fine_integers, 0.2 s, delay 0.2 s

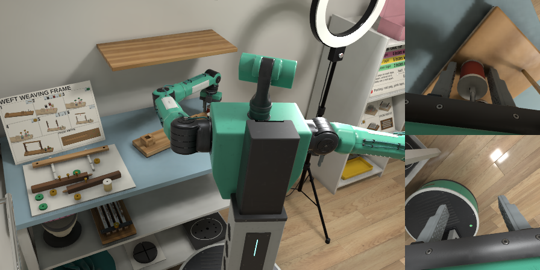R 336 -373 6, 0 0 -100, -16 -99 0, 76. L 736 83 45, 0 0 -100, -40 -92 0, 48. Base. Camera -1032 308 1151, 81 -9 -58, -7 -100 5
33617,-37294,610,-31309,2578,-48,7593,73602,8264,4547,30710,-6434,22,4831,0,0,0

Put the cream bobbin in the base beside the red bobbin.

33613,-37281,618,-31311,2578,-43,7593,73502,8351,7519,30710,-6431,25,4831,1,-5,0
